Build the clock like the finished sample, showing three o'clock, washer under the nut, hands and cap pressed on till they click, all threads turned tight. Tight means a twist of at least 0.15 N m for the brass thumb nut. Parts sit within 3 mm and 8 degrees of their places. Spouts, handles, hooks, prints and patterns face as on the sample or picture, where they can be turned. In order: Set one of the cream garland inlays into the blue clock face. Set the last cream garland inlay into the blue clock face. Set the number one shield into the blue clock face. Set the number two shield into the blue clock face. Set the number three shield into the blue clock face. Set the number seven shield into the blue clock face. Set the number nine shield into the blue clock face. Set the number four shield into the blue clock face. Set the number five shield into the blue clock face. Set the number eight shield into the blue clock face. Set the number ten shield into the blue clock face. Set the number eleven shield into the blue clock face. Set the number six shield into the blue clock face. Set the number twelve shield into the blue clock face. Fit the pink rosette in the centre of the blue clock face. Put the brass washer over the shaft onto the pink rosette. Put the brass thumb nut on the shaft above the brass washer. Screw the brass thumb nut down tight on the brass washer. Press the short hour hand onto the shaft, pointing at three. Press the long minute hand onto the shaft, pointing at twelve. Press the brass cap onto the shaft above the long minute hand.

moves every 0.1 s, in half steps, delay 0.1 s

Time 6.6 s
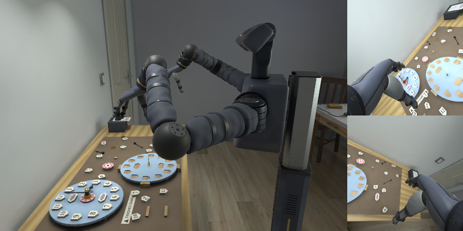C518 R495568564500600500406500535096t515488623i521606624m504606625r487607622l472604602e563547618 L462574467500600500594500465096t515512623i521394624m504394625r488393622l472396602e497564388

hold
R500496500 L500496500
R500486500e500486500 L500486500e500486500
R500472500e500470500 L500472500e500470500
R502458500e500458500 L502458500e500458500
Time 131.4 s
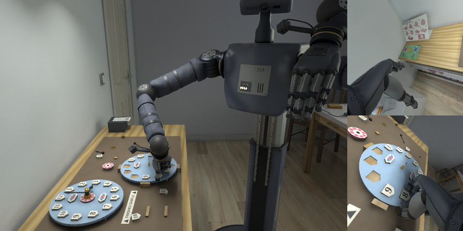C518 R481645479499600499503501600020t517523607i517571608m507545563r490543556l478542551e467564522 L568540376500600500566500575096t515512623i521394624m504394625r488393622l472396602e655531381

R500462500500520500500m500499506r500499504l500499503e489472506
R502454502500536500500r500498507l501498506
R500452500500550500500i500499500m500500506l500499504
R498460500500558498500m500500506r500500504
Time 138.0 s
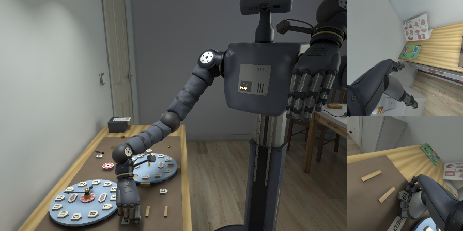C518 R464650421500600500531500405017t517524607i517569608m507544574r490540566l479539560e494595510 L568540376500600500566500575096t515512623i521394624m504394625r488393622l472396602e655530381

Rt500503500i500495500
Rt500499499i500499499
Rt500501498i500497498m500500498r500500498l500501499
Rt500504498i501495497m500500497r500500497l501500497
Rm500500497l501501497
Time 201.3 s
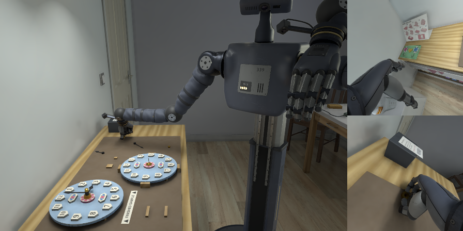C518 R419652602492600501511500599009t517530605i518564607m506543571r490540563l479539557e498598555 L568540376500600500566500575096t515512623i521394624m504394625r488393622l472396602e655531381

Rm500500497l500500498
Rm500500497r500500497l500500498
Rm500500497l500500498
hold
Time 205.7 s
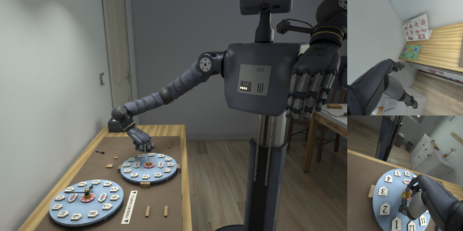C518 R463633512503600508593500464009t518530606i518564608m506545563r490543556l478542551e488579574 L568540376500600500566500575096t515512623i521394624m504394625r487393622l472396602e655531381

R523502457500438500500e458484446
R521502461500444500500e466490448
R517502472498460498500e474490461
R511502484498476498500e484488477
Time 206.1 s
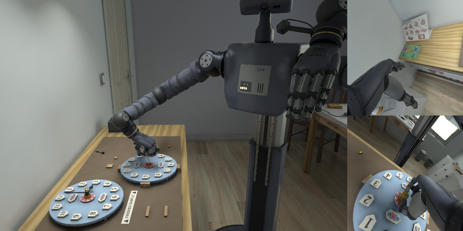C518 R468634503499600508600501508009t518530606i518564608m506545563r490543556l478542551e479576562 L568541376500600500566500575096t515512623i521394624m504394625r488393622l472396602e655531381

R505500495500490500500e492492488
R502500498e497498495
hold
R500500500
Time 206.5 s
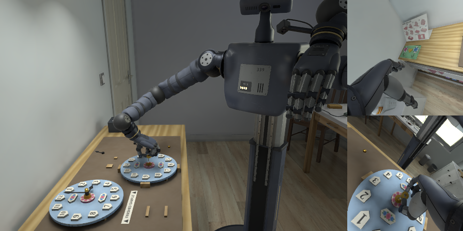C518 R469634501499600508599500515009t518530606i518564608m506545563r490543556l478542551e476574559 L568541376500600500566500575096t515512623i521394624m504394625r487393622l472396602e655531381

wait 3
R498502500
R498506500e494492499
R498512500e492490497
R498518502e497496495
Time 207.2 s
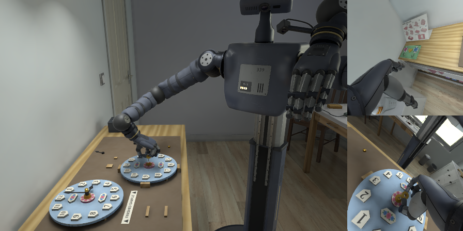C518 R468635501499600508599500515009t518530606i518564608m506545563r490543556l478542551e476574559 L568540376500600500566500575096t515512623i521394624m504394625r488393622l472396602e655531381

R500524500e501504494
R500526500
R500522500
R500516500
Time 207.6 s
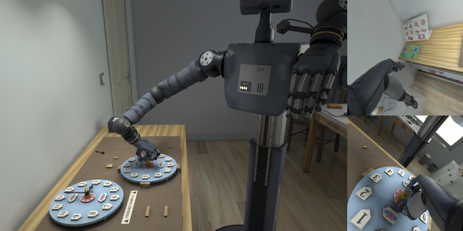C518 R468640501499600508599500515009t518530606i518564608m506545563r490543556l478542551e476574558 L568540376500600500566500575096t515512623i521394624m504394625r488393622l472396602e655530381

R500510500
R500506500
hold
hold
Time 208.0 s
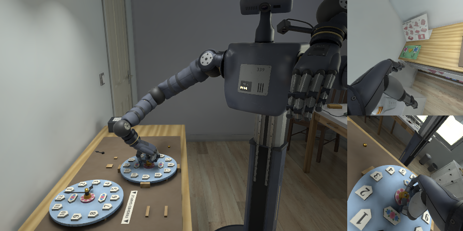C518 R468642501499600508599500514009t518530606i518564608m506545563r490543556l478542551e476575558 L569540376500600500566500575096t515512623i521394624m504394625r488393622l472396602e655530381

hold
R500504500500512500500
R500504500500530500500
R500504500500556500500
R498504502500578500500
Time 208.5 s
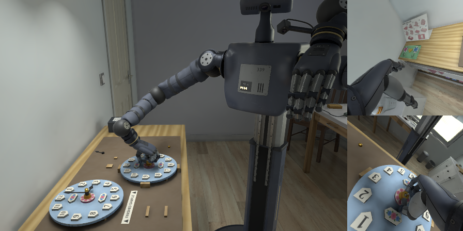C518 R468642501499600508600500504009t518530606i518564607m506545563r490543556l478542551e477575559 L569540376500600500566500575096t515512623i521394624m504394625r488393622l472396602e655530381

R498504502500590500500
R497504504500596500500
R497504504498596500500
R497502504498588500500e513444565
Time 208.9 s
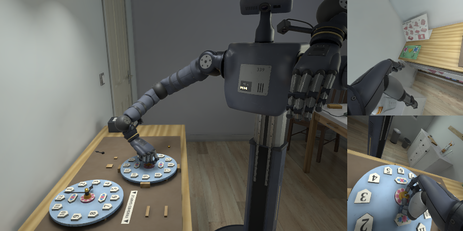C518 R468642501504600507584501445009t518530606i518564607m506545563r490543556l478542551e480570572 L569540376500600500566500575096t515512623i521394624m504394625r488393622l472396602e655530381

R500502502500566498500
R500502502500544498500
R500502500500522500500
hold
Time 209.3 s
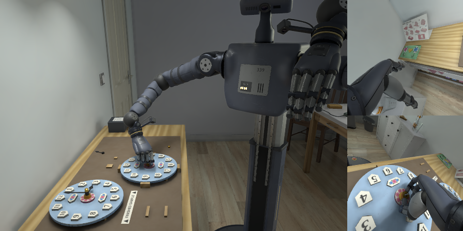C518 R468642502507600504547500412009t517530606i518564607m506545563r490543556l478542551e482560582 L569540376500600500566500575096t515512623i521394624m504394625r487393622l472396602e655531381

R500502500500502500500
hold
Rt501503499i501495498
Rt500501500i500498500
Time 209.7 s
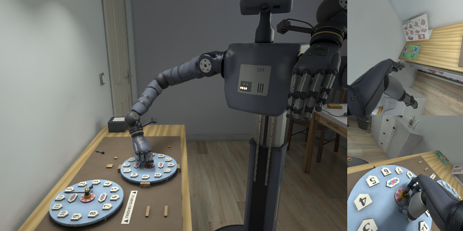C518 R468642502507600504544500410009t517530606i518564608m506545563r490543556l478542551e482559583 L569540376500600500566500575096t515512623i521394624m504394625r488393622l472396602e655531381

R500500500t500499500i500501500
Rt500498500i500502500
R500500500500496500500t500497500i500503500
R500502498500482500500
R500500498500462500500
R503500496500430500500m500499505r500498504l500499504
R505500497500402500500t500499500m500498507r500499503l500499503
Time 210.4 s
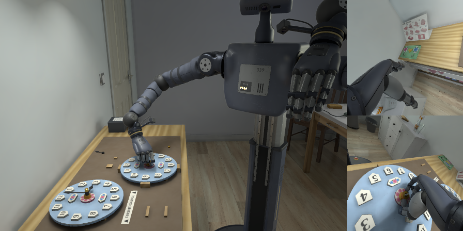C518 R468642502507600505556500417014t517527606i518567608m506545563r490543556l478542551e482563581 L568540376500600500566500575096t515512623i521394624m504394625r488393622l472396602e655531381

R505500497500390500500m500498508r500498507l501498506
R502500498500386500500m500500506r500499504l500500503
R504500501502384500500m500501504l500500503
R504498501502384500500m500501503r500500502l500500502
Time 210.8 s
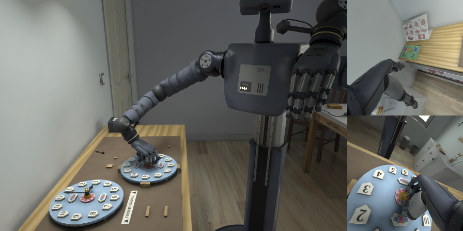C518 R468642501502600507598500480014t518526606i518567608m506542571r490541562l478540556e478574565 L568540376500600500566500575096t515512623i521394624m504394625r488393622l472396602e655531381

R504498503502384500500
R504500503500384500500r500500502
R504500503500386502500r500500502l500500501
R501500504502388502500
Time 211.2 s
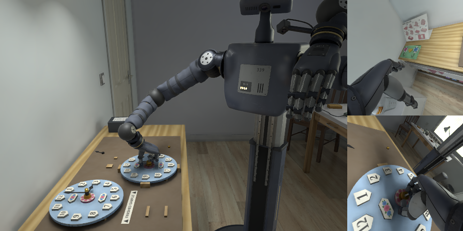C518 R469642501496600506579500561014t518526606i518567608m506543574r490541564l478540558e475576552 L568540376500600500566500575096t515512623i521394624m504394625r488393622l472396602e655531381

R502500502502400500500r500500502
R502500502500414500500
R500500502500426500500l501499501e480464501
R500500500500442500500e464436486
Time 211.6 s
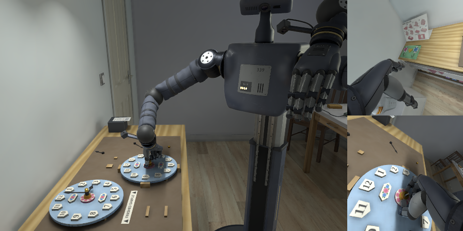C518 R469642502492600501516500599014t518526606i518567608m506543574r490541566l478540559e473574550 L568540376500600500566500575096t515512623i521394624m504394625r488393622l472396602e655531381

R500498500500460500500e456416472
R502500502500468498500e460414463
R501500504502470498500e467418456
R501500504502468500500e474422449
